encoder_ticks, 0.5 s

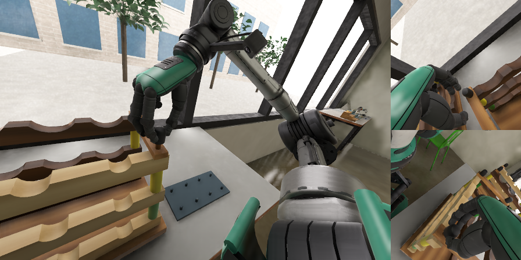R joints 145 79 -92 117 140 -89 -36, 359 -216 1083, 1 1 -100, 5 100 1, 17, tips 15 29 124, 24 62 125, 6 61 125, -10 42 56, -22 42 51. L joints 131 34 -77 85 89 -88 35, 574 78 1140, 0 0 -100, -95 32 0, 40, tips 15 -19 124, 23 -74 125, 6 -74 125, -10 -40 66, -22 -39 59. Torso joints 148. Base. Head -50 17. Camera 177 -72 1215, 52 -73 -45, -74 -64 19
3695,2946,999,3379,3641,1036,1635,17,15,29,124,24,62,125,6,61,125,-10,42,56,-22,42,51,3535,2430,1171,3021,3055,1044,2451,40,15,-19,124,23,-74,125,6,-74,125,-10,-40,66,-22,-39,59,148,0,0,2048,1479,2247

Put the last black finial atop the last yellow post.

3684,2957,996,3391,3635,1046,1628,2,17,44,120,22,53,122,5,54,122,-11,42,56,-22,42,51,3535,2429,1171,3019,3055,1044,2451,40,15,-20,124,24,-74,125,6,-74,125,-10,-41,65,-21,-39,59,148,0,0,2048,1479,2247
